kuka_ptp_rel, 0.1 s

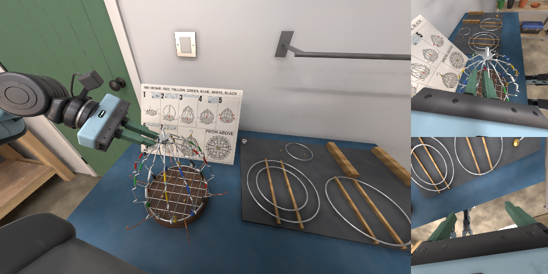R joints 145 71 -81 118 -66 114 -127, 383 -354 275, -1 0 -100, -1 -100 0, 110. L joints -22 93 69 133 123 -49 -44, 412 228 246, 34 -75 -57, -94 -21 -27, 12. Torso joints 355. Base. Head 18 40. Camera 213 26 465, 73 24 -64, 31 -95 0

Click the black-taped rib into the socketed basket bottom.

R: PTP_REL {A1 -0.07, A2 -0.03, A3 -0.05, A4 -0.14, A5 -0.10, A6 -0.03, A7 -0.13}
L: PTP_REL {A1 1.03, A2 -1.09, A3 0.67, A4 -0.74, A5 1.30, A6 -2.29, A7 -0.68}
L: GRIP(12.5)
